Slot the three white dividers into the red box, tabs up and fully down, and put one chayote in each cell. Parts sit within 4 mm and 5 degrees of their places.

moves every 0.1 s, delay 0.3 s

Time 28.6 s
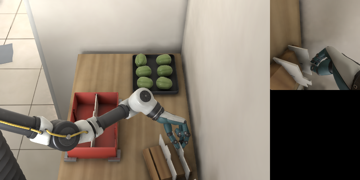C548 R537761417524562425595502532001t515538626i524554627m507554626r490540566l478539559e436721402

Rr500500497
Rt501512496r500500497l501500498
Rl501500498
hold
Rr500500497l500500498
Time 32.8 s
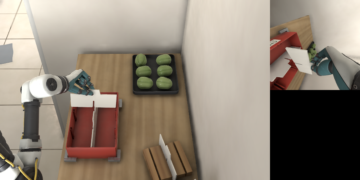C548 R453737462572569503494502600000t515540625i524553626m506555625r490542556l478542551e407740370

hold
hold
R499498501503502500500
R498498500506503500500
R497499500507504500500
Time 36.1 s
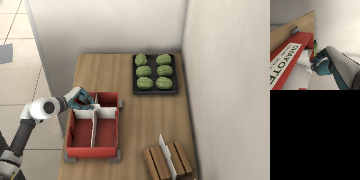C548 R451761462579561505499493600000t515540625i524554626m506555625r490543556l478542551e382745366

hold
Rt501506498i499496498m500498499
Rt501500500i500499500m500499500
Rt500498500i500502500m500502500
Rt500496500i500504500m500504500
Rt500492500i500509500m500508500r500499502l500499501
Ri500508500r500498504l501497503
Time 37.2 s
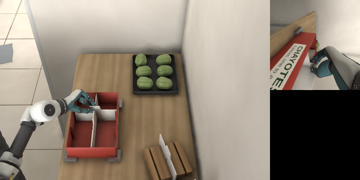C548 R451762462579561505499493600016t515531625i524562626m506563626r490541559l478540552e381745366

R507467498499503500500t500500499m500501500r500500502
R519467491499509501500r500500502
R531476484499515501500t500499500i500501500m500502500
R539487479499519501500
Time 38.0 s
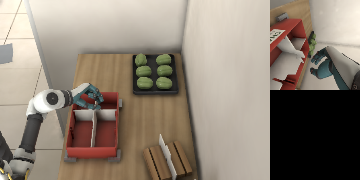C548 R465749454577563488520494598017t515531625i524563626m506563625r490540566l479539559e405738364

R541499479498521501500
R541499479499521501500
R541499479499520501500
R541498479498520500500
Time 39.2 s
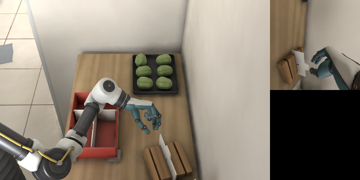C548 R514748425536563431588501547017t515531625i524563626m506563625r490540566l479539559e433724381

R508498495499505500500
R503498498
hold
hold
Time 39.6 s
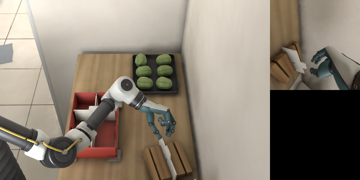C548 R523748420524562425595502532017t515531625i524563626m506563625r490540566l479539559e435723389

hold
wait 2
R498498499
hold
hold
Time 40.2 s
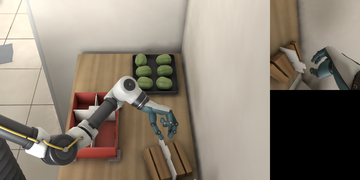C548 R523748420524562425595502532017t515531625i524563626m506563625r490540566l479539559e435723390

hold
R501509495
R502519491
R502523489
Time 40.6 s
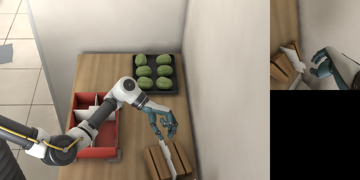C548 R523748419524562425595502532017t515531625i524563626m506563625r490540566l479539559e435723389

R502520490
R501517492
R501513493
R500506496
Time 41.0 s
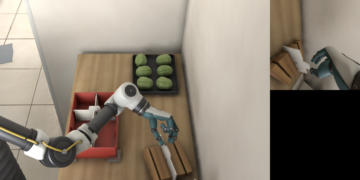C548 R524756416524562425595503532017t515531625i524563626m506563625r490540566l479539559e433725387

hold
hold
Rt500507500i500493500m500495500
hold
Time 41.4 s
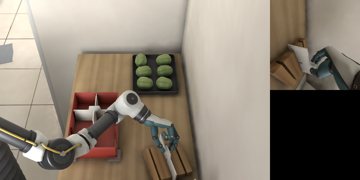C548 R525761414524562425595502532017t515531625i524563626m506563625r490540566l479539559e432725387

Ri500493500m500495500
Rt500506500i500492500m500495500
Rt500506500m500495500
Rt500503500i500497499m500495500
Rt501504499i499495499m500499500
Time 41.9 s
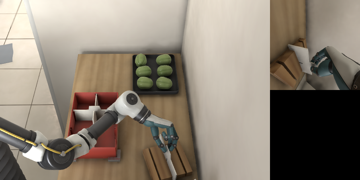C548 R525761414524562425595502532004t515537625i524555626m506557625r490540566l479539559e432725387

Rt501509497i498493498m500499499r500500499
Rt501513495i498491497m500497497r500500497l500500498
Rt501515494i497490496m499495497l501500497
Rt501514495r500500497
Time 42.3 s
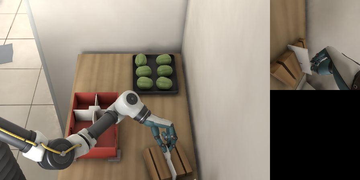C548 R525761414524562425595502532001t515538626i525554627m506554626r490540566l479539559e432725387

Rr500500497l501501497
Rm500496498r500500497
Rr500500497l500500498
Rr500500497l500500498
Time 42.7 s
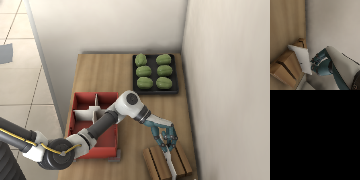C548 R525761414524562425595502532000t515539625i525554626m506554625r490540563l479539556e432725387

hold
R499493500
R499484500m500497499r500501498l500501498
R499476500
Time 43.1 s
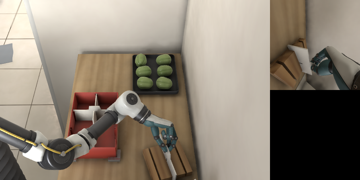C548 R525761414524562425595502532000t515539625i525554626m506554625r490540559l479539554e432725387

R498472500
R498465500r499501499l500501499
R498454501i498492497m499495497
R492452506500496500500
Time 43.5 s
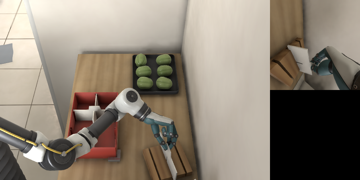C548 R525755414524562425595502532000t514539625i524553626m506554625r490541557l479540552e435722384

R480460516500489501500r500502499l500501500
R470474524500483501500
R465487528501481501500
R464496530501480502500
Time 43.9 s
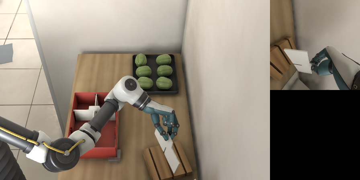C548 R523738416527562426593502536000t514540625i525552626m506555625r490542556l478541551e440714377

R465499530501480502500
R466498529501480502500
R466499529501480502500
R467498529501480502500
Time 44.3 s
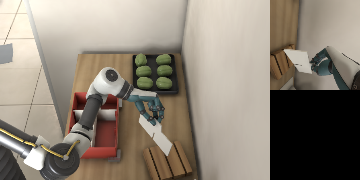C548 R509733429547563438578503563000t514540625i525552626m506555625r490543556l478542551e440710369

R467498529501479502500
R467497528501479501500
R467498528501480501500
R468498528501480502500
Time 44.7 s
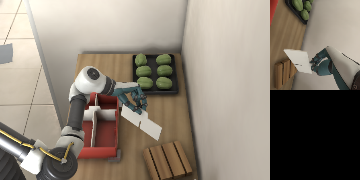C548 R497733440560565452559504580000t514540625i525552626m506555625r490543556l478542551e440709365

R468497528501480502500
R469497527501479502500
R469497527501480502500t504514496
R470497525501480501500
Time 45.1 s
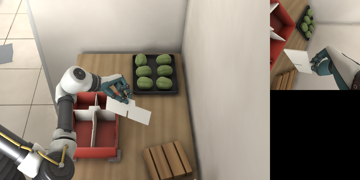C548 R485732451570566472534504594000t514540625i525552626m506555625r490543556l478542551e436713364

R470497526501480502500
R473497523501482502500
R477497520501485501500
R482497516501488501500
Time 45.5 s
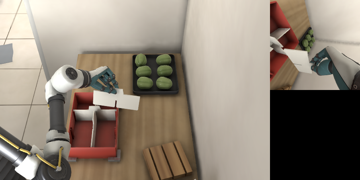C548 R473732462573568494505503600000t514540625i525553626m506555625r490543556l478542551e433718365

R486498512500491501500
R491498508500494501500
hold
hold
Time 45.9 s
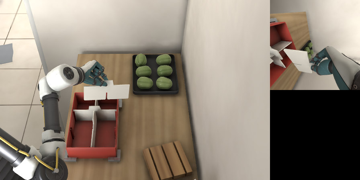C548 R464731470572569510484502599000t514540625i525553626m506555625r490543556l478542551e430723368

hold
hold
R499499502
R499500503
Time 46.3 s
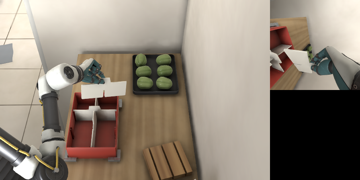C548 R463731471571570512481502598000t514540625i525553626m506555625r490543556l478542551e430722368

hold
hold
hold
B496502496
B485508486
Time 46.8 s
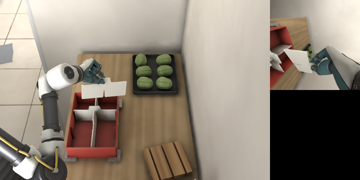C548 R463731471571570512481502598000t514540625i525553626m506555625r490543556l478542551e429724369

B472515473
R493494496501500499500 B463520465
B460521463
B467517469
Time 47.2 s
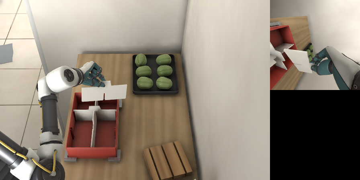C548 R462732463571570509485503599000t514540625i525553626m506555625r490543556l478542551e423724361

B480510481
hold
R509506510
hold
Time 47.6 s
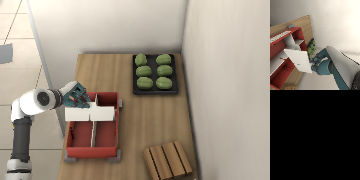C548 R450729438573569504494501600000t514540625i525553626m506555625r490543556l478542551e406723342

hold
hold
hold
hold
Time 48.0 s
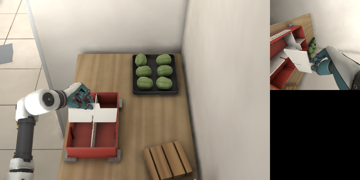C548 R455732441572570503494502600000t514540625i525553626m506555625r490543556l478542551e406724343

hold
hold
R500504503503502500500
R499508502505504499500
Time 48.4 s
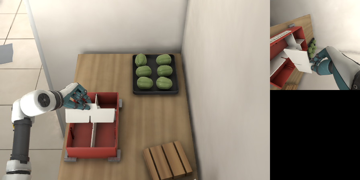C548 R453731440572569503494502600000t514540625i525553626m506555625r490543556l478542551e406724343

R498511501507506499500
R498510502507506499500
R498509502507505499500
R499508501505504499500
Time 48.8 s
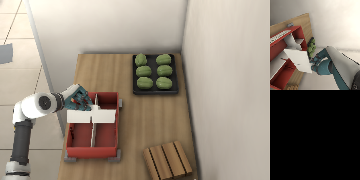C548 R453734440573569503499496600000t514540625i525553626m506555625r490543556l478542551e400729344

R500509501503503499500
R500511501
R499512501
R499511501
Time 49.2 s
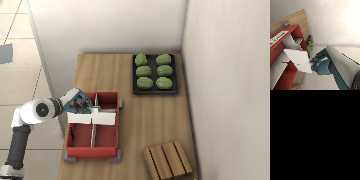C548 R453738440574568504505488599000t514540625i525553626m506555625r490543556l478542551e393734345

R501508502
R503506501
R502504501
R499504501500500498500
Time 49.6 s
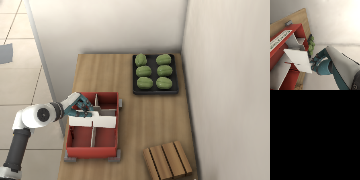C548 R453743440574567504506488599000t514540625i525553626m506555625r490543556l478542551e389736345

R497504501500500496500
R495505501500500495500
R494507501500500495500
R494507501500500495500
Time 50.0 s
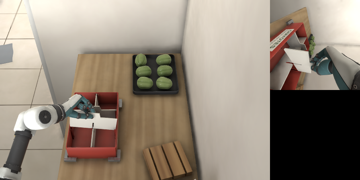C548 R454745440575566504505488599000t514540625i525552626m506555625r490543556l478542551e387738346

R496504501
hold
R499499501
hold
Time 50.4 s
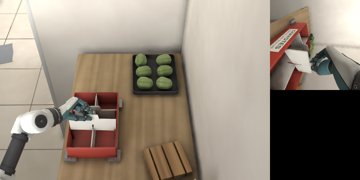C548 R452748440579561504504487599000t514540625i525552626m506555625r490543556l478542551e380741347

hold
R498508501500500499500
R498517500500500498500t504514495i497491497
R497522499501500498500
R498520500501500498500
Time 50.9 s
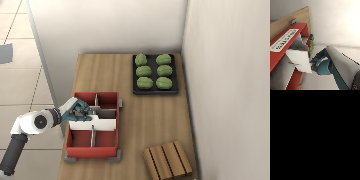C548 R452749440580560504504487599000t514540625i525552626m506556625r490543556l478542551e379742347

R498517500
R499514500500499499500
R499512500
R499510501
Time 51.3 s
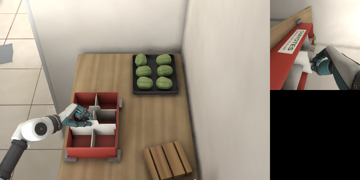C548 R451758440581558505504486599000t514540625i524553626m506555625r490543556l478542551e373743347

hold
hold
hold
hold
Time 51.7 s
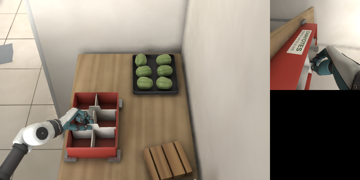C548 R451762440581558505503486599000t514540625i524553626m506555625r490543556l478542551e371744347

hold
hold
R500498500
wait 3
Rt502507498i499495498m500497499
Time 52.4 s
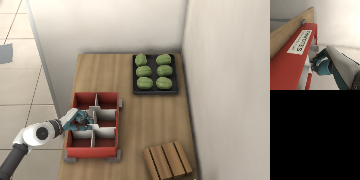C548 R451762440581558505503486599000t514540625i524553626m506555625r490543556l478542551e372743346

Rt501500500i500501500m500499500
Rt500498500i500502500m500502500
Rt500496500i500505501m500504500
Rt500492500i501510500m500509500r500499502l500499501
Rt501493499i500510500m500508500r500496504l501498505
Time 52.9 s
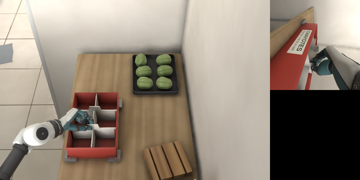C548 R451762440581558505503486599001t514539625i525554626m506556626r490543556l478542551e372743346

Rt501496499i499505499m500502500r500499505l500499503
Ri499500499r500499503l501498505
R499493501t500501500r500501504l501499504
R499482501
